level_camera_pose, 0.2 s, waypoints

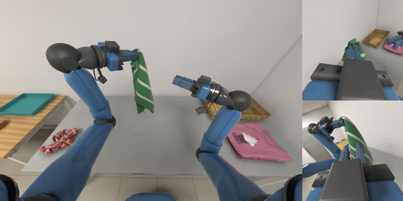R 107 217 367, -88 -10 47, 44 21 87, 22. L -72 139 430, 70 18 69, 60 37 -71, 3. Base. Head 0 42. Camera 1600, 0 67 74, 100 0 0
R527554342412490547544521587022 L482535358570518569560537429003 B500500500 E500500

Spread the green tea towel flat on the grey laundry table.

L482535357570518569560537429000 B493461500 E500501
